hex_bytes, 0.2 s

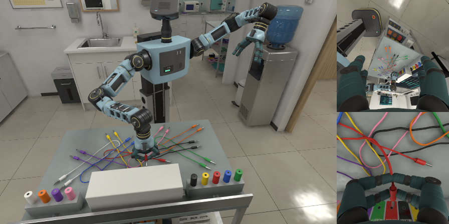R -108 671 591, 1 100 -5, 99 0 15, 0, tips 19 -5 106, 19 5 106, -19 11 107, -19 -11 107. L 408 328 977, -33 91 -23, 57 0 -82, 112, tips 19 66 131, 19 -66 131, -19 -66 131, -19 66 131. Base. Camera 734, 0 57 82, 100 1 0

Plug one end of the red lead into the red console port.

785804881800800800FFF8008008008008008008008008008008008007FE806803800800800000800800800800800800800800800800800800800800800
